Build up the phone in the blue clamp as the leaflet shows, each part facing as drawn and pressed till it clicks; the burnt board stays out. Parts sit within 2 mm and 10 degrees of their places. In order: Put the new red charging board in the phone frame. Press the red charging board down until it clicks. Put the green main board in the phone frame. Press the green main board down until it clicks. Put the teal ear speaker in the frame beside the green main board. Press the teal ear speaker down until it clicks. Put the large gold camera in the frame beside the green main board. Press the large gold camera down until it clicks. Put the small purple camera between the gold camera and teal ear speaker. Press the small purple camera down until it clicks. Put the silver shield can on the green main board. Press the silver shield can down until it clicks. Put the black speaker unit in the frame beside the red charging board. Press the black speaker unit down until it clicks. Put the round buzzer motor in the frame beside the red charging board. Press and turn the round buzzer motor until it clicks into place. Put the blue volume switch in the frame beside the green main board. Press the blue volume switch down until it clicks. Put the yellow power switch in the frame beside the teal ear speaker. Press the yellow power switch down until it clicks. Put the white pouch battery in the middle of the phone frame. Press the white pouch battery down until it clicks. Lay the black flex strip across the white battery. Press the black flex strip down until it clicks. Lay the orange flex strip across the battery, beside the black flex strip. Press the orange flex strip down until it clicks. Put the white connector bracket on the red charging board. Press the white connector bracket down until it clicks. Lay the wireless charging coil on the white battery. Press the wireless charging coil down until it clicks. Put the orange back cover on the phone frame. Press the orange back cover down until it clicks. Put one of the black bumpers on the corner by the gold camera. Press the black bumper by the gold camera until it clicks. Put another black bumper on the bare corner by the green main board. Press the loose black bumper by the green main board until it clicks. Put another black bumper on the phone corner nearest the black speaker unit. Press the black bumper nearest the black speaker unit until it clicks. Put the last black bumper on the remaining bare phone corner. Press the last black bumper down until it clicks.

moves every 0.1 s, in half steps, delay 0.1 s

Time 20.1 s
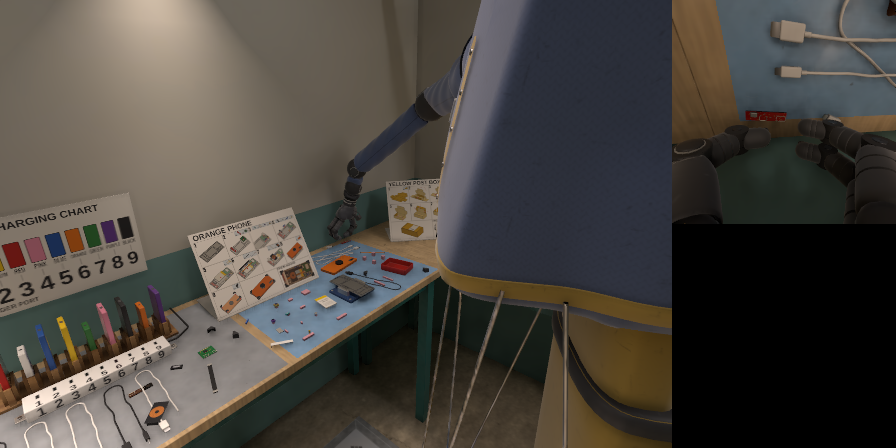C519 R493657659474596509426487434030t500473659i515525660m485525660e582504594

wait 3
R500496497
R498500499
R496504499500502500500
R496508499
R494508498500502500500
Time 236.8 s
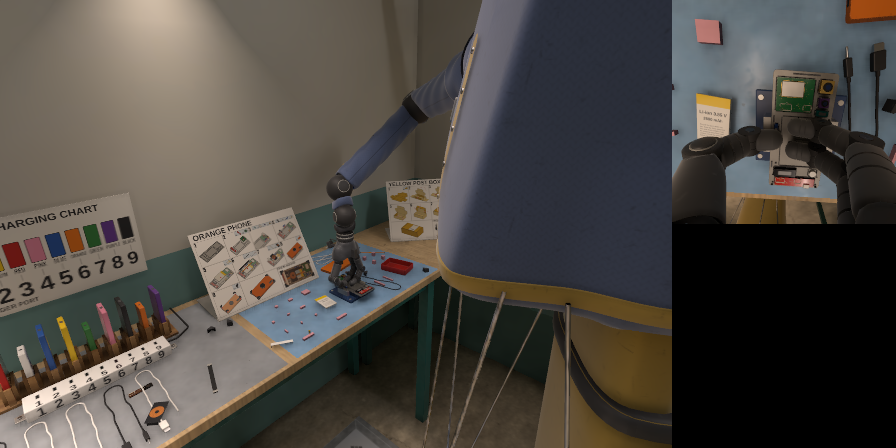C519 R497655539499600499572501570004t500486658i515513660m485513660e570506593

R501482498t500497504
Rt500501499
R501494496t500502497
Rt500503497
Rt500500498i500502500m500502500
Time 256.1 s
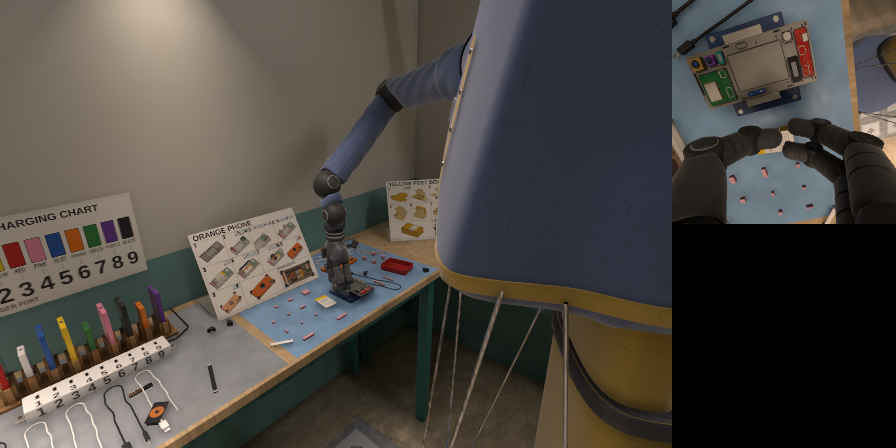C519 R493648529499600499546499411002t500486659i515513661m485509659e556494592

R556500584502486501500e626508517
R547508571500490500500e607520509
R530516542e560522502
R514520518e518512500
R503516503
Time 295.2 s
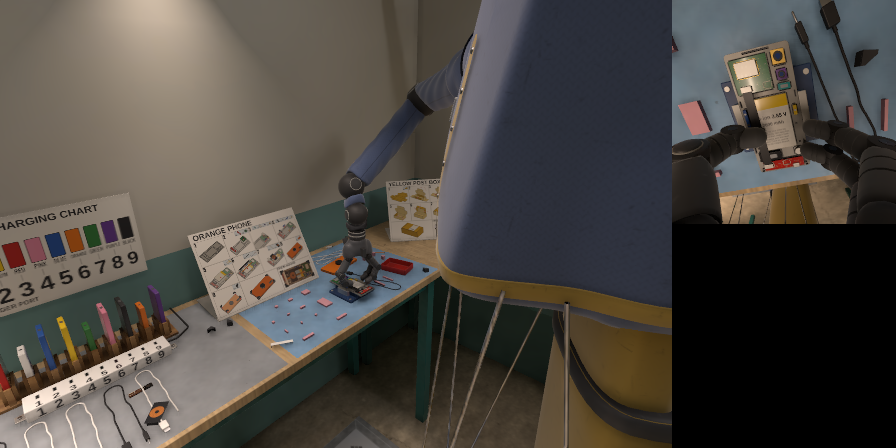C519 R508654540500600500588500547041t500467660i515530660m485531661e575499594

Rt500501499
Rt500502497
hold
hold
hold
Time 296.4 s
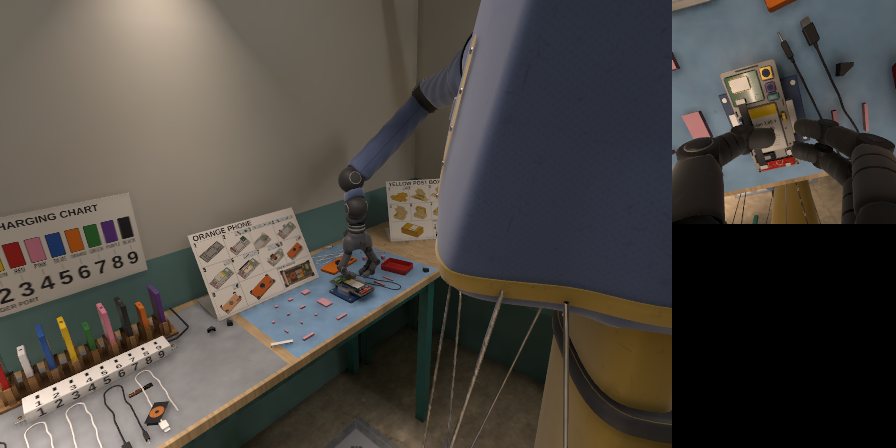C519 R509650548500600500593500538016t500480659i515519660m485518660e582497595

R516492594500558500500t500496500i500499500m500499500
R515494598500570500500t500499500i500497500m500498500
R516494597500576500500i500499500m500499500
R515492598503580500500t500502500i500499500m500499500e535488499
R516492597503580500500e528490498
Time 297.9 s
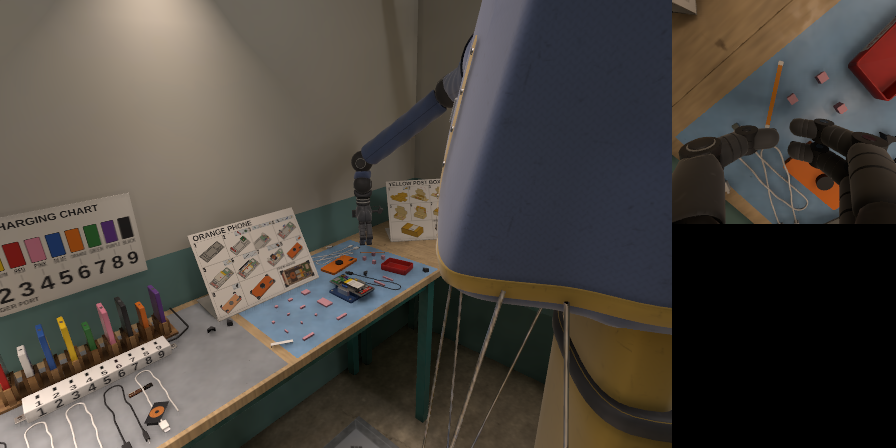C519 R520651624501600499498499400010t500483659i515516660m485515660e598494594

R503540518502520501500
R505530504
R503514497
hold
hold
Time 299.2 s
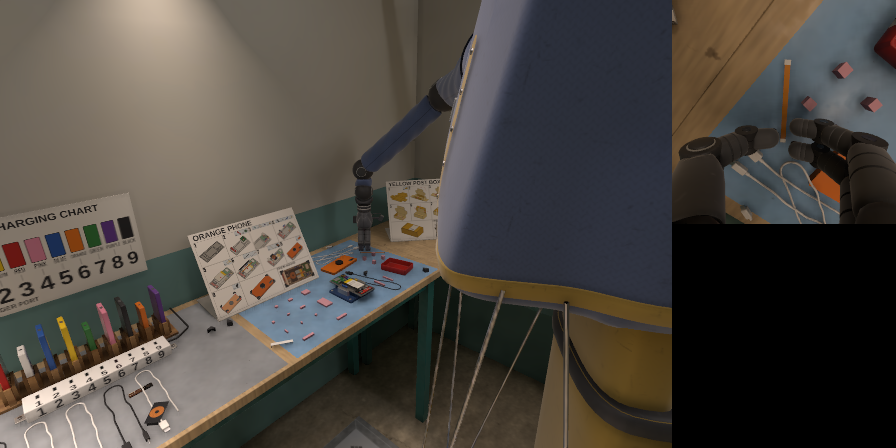C519 R520659627500600499489499401011t500483659i515516660m485516660e593497594

R498508499
R500508497
R500508497
R503508497
R503508497
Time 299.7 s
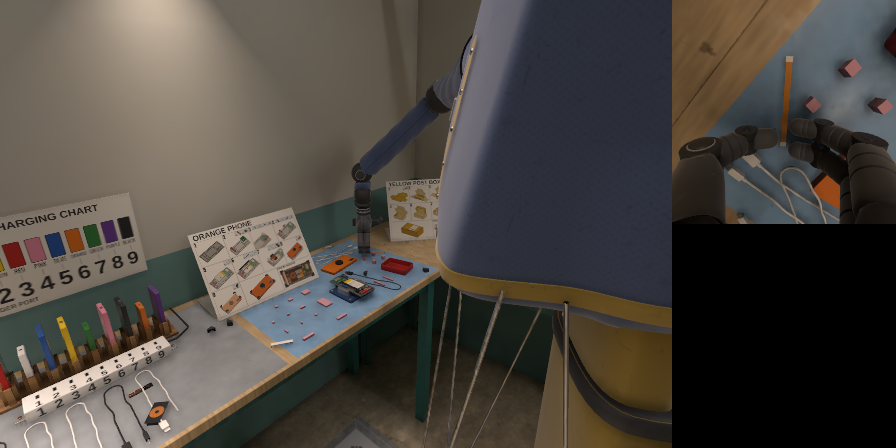C519 R519662627501600500490500401011t500483659i515516660m485516660e591498594

R501506498
hold
hold
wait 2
Rt500502500i500499500m500499500
Rt500505500i500495500m500495500
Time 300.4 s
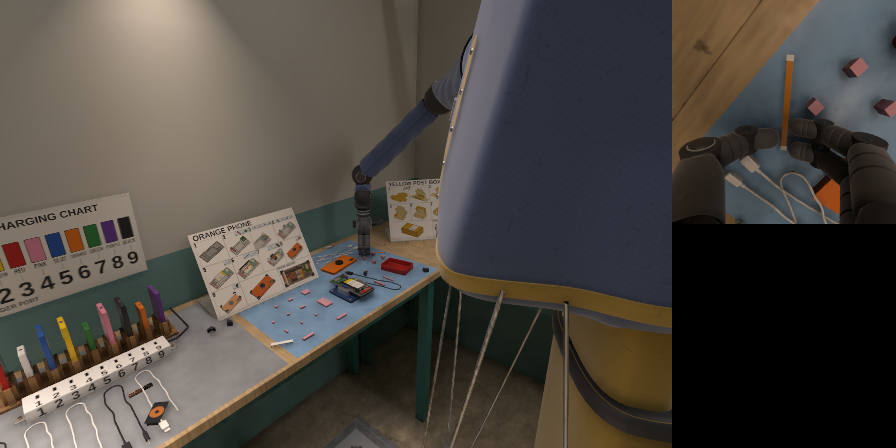C519 R520664627501600500490500401010t500483659i515515660m485516660e590499594

hold
Rt500504500i500495500m500495500
Rt500504500i500495500m500495500
Rt500504500i500496500m500495500
Rt500499500i500500499m500500499
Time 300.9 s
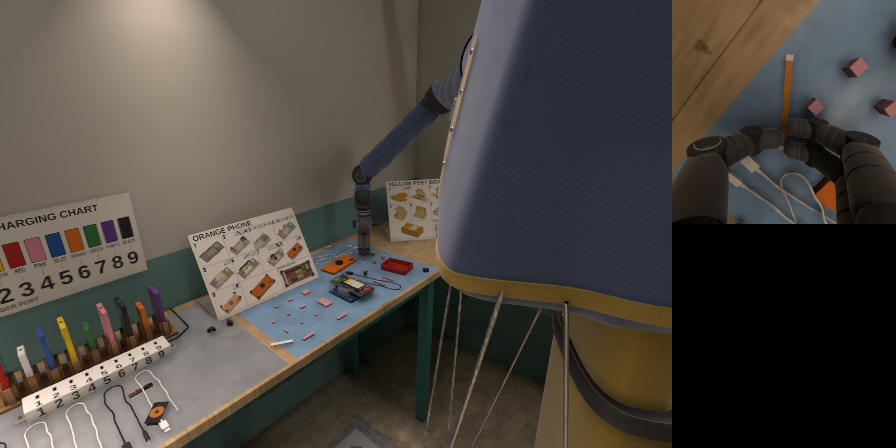C519 R520663627501600500490500401000t500489659i515509660m485510661e590499594

Rt500501498i500499499m500499499
Rt500501498i500499499m500498498
Rt500502498i500498499
Rt500502499
hold
R501484496
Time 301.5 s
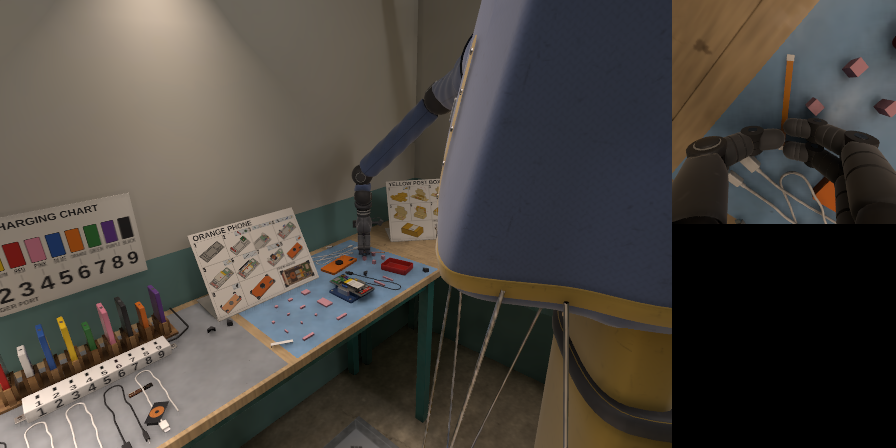C519 R520664627501600500490500401000t500489658i515509659m485510659e590499594

R501464496
R497444482500504500500
R493432462500510500500
R481442428499518502500
R473464397500524500500
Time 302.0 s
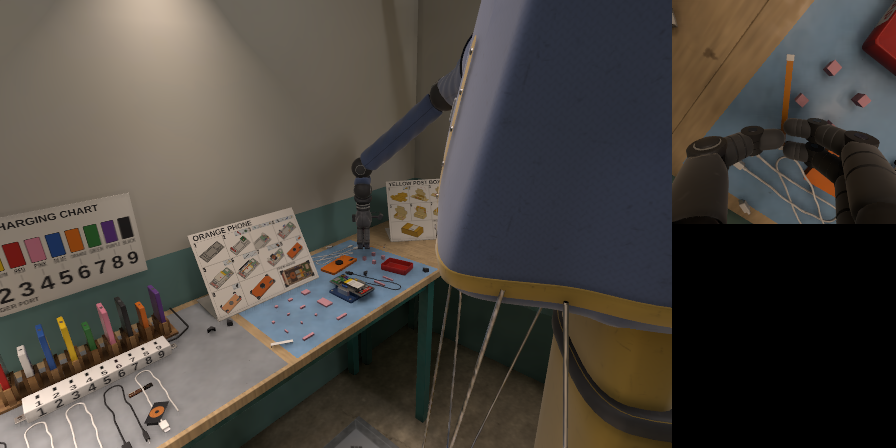C519 R518652622500600500485500401000t500489658i515509659m485510660e599494594

R469484377498530499500e487496502
R468490373498532499500
R468492373500534500500
R469494372498536499500
R469494372497536500500
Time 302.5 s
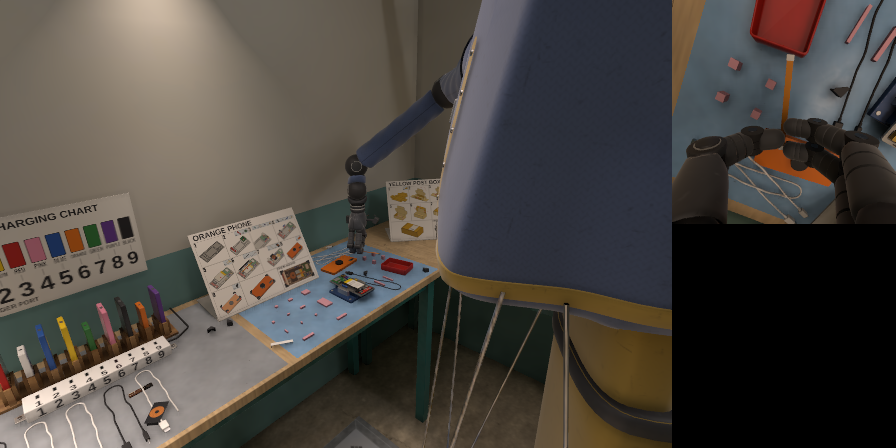C519 R510649591500600501458501409000t500489658i515509659m485510660e595495594

R468492373499534502500
R469494372499534502500e449514500
R468492373497530500500
R471496387498524499500
R475502401498518499500
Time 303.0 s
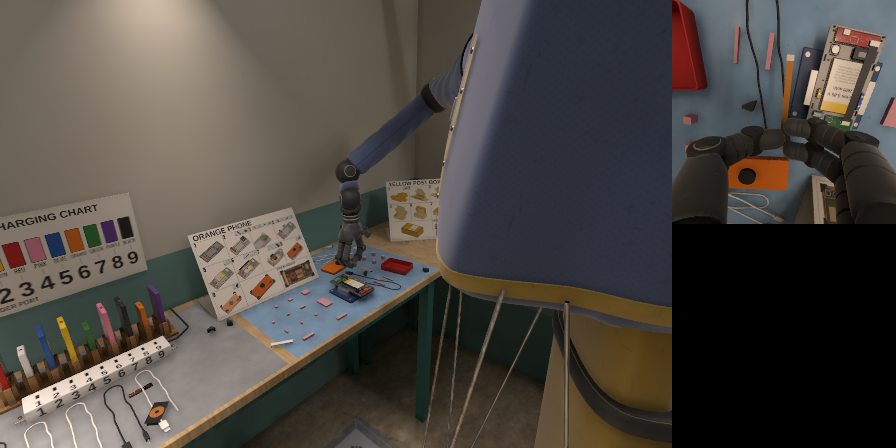C519 R502647558500600500433500426000t500489658i515509659m485510660e582499594

R484512430500512500500
R492520461
R499518483
hold
R501496498499500502500
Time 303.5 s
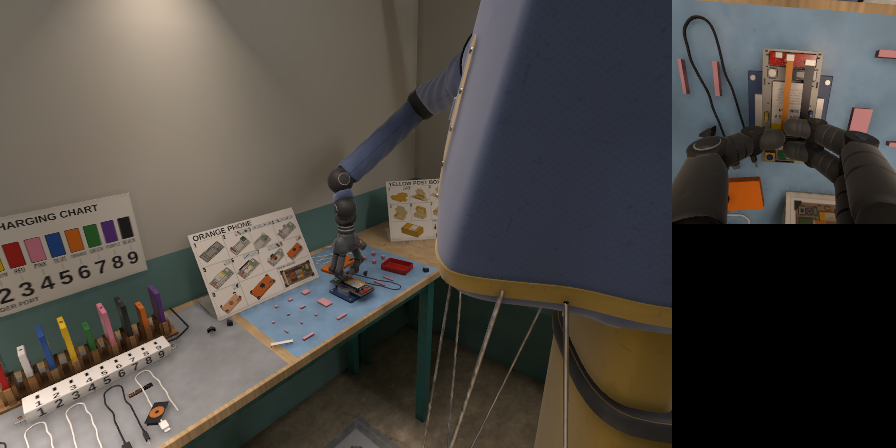C519 R499652546500600500428500431000t500489658i515509659m485510660e574503594

hold
R500496497
hold
hold
hold
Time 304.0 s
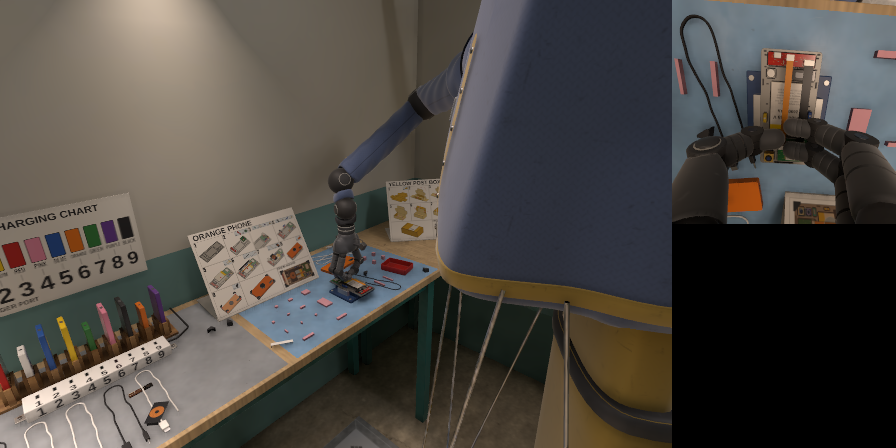C519 R499652546500600500428500431000t500489658i515509659m485510660e575503594

R500506497501496498500
R498514499504494495500e473508498
Rt500501500m500497498e476506497
hold
R503498497
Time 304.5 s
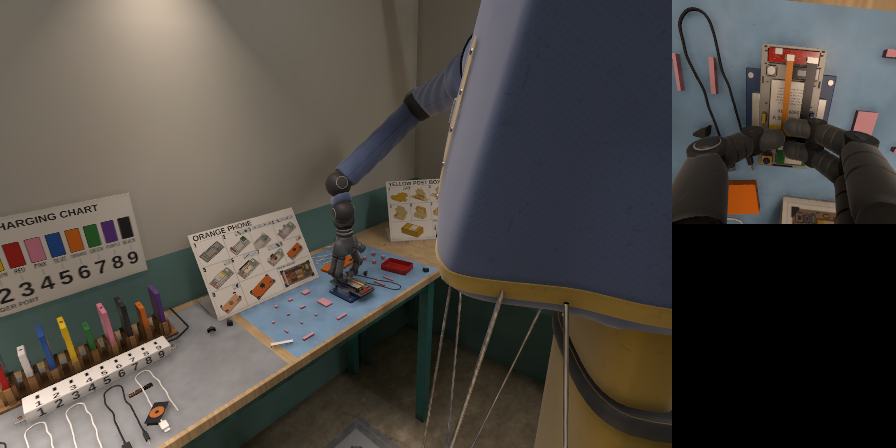C519 R498654546502600501430502429000t500489658i515508659m485509659e571504593

Rt500502499m500498500
hold
R500500497
R500502497
R500502497m500499499
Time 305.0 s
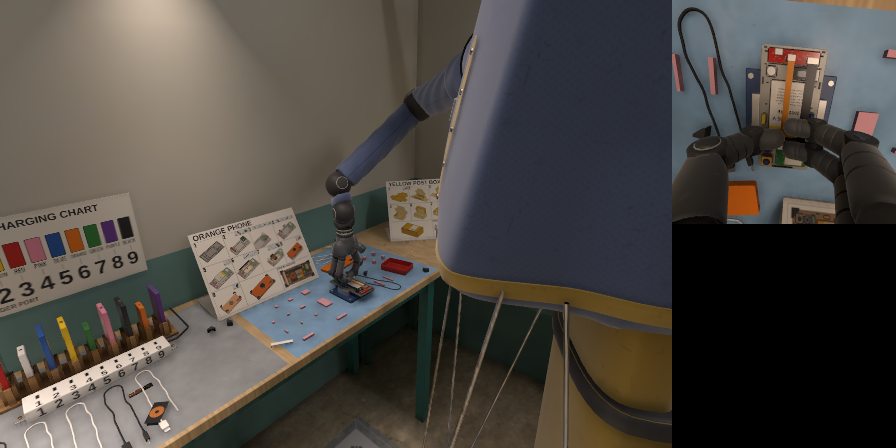C519 R498654546502600501430502429000t500489658i515508659m485509660e571504593

R501500498
Ri500499500
Rm500499500
hold
Rt500501500
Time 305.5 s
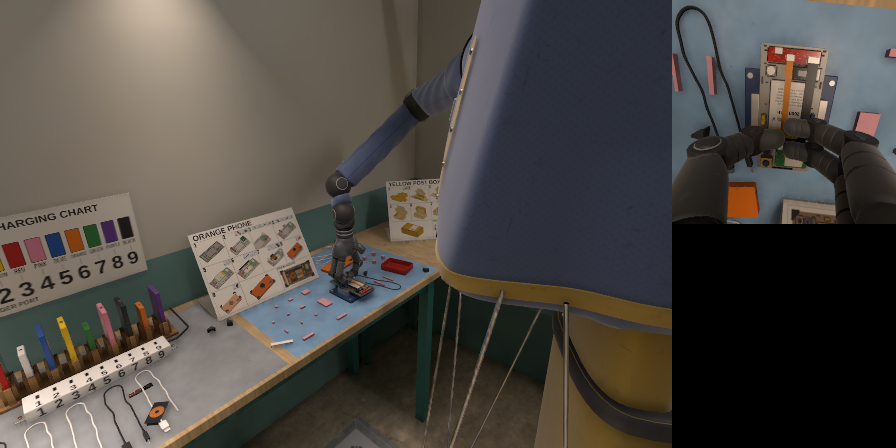C519 R498655546502600501430502429000t500489658i515508660m485510660e571504593

R501500498
R501504498
R501510498
R501514498
R501518498
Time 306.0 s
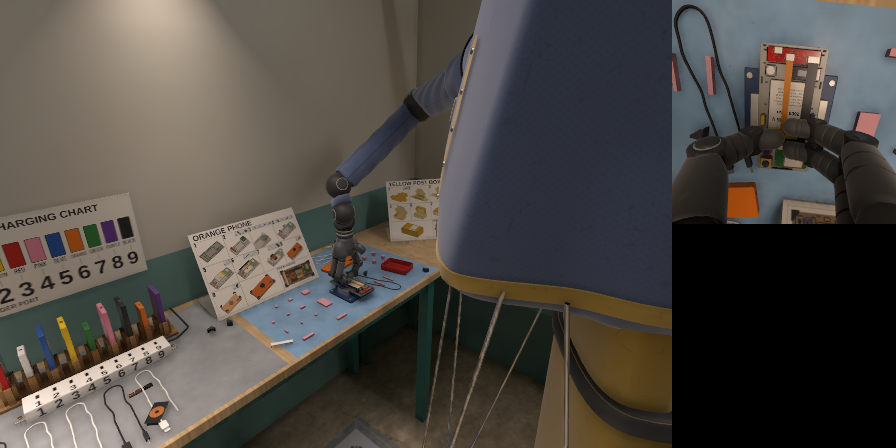C519 R498655546502600501430502429000t500489658i515508659m485509659e571505593

hold
hold
R501510498
R503504497
R503502497
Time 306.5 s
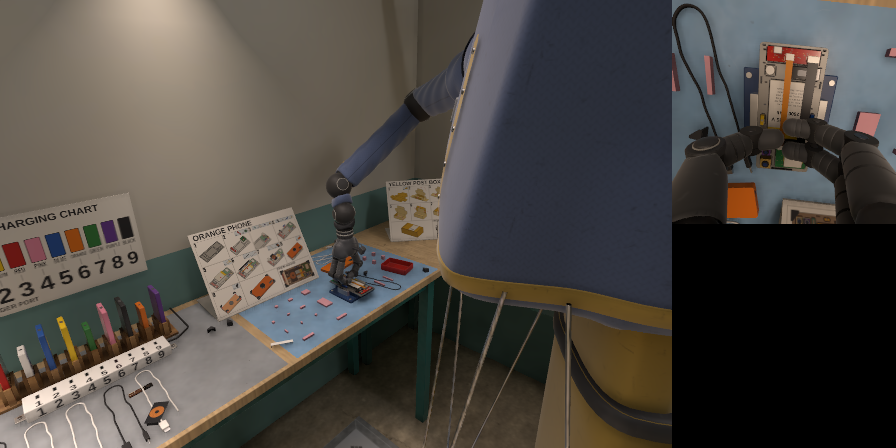C519 R498655546501600501430502429000t500488658i515508659m485509659e571505593

R503500497
hold
hold
R503496497
hold
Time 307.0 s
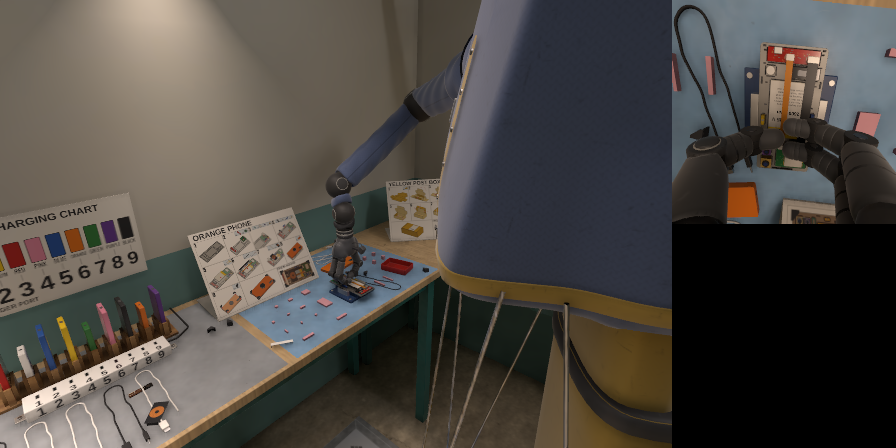C519 R498655546502600501430502429000t500489658i515508660m485509660e571505593

hold
hold
hold
Rt500498500i500502500m500502500
R500498497t500492501i500509500m500508500
Rt500487500i500513500m500513500
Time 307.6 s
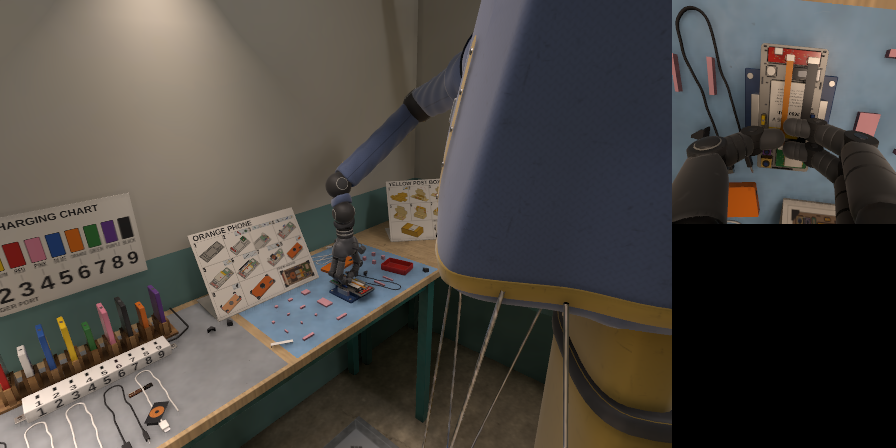C519 R498655546502600501430502429001t500487659i515511660m485511659e571505593

Rt500488501i500513501m500513501
Rt500492500i500511501m500512501
Rt500497500i500509501m500509501
Ri500507501m500507501
Ri500505501
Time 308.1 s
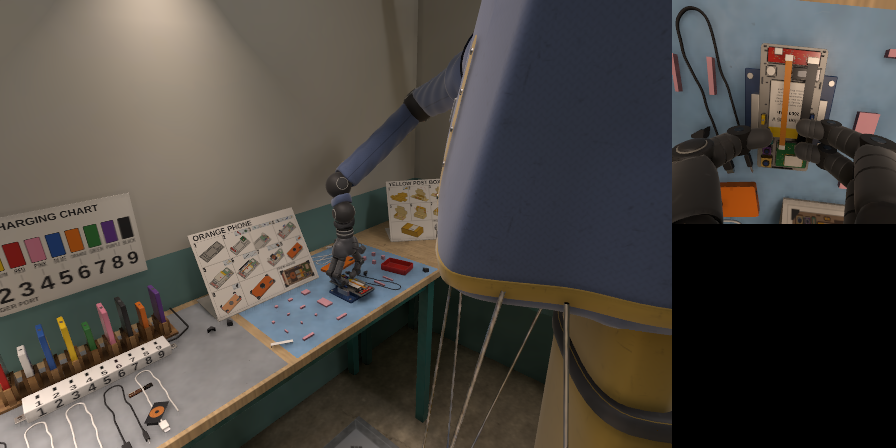C519 R498655546502600501430502429028t500475659i515525659m485525659e571505593

hold
Rm500502502
R500496497m500501502
R501492496i500501502m500500502
R503490484i500499501
R506490468500500500500i500497500m500498500
R510492458499500502500i500497499m500497499
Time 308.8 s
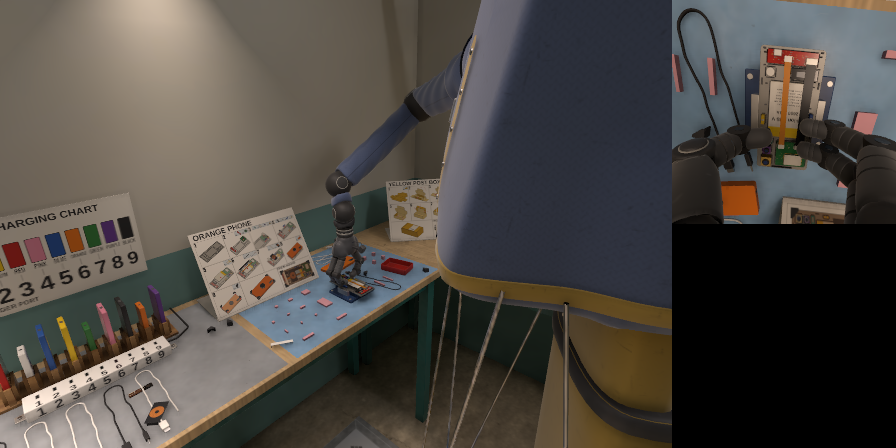C519 R498654544502600501430502429029t500475659i515527661m485526661e571505593

R511496454
R509498463499500502500
R505502476499500502500i500499500
R504504490499500502500
R502504494
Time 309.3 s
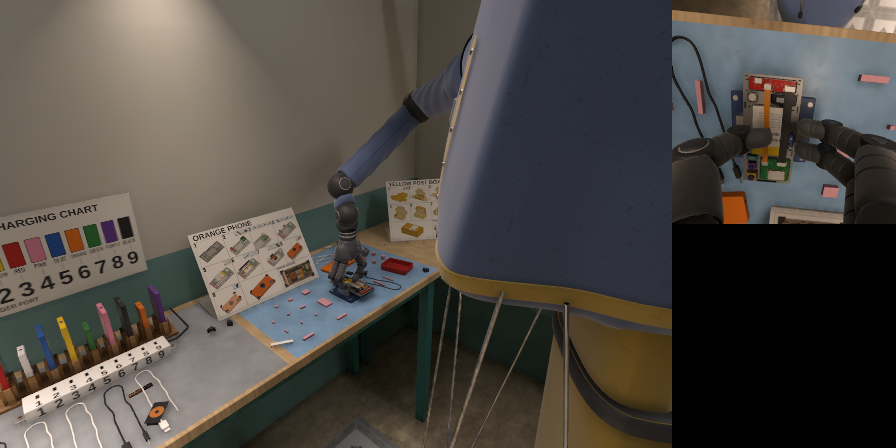C519 R500654536501600500430500429027t500475659i515524660m485524660e570506593

hold
hold
hold
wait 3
R501500498500502500500
hold
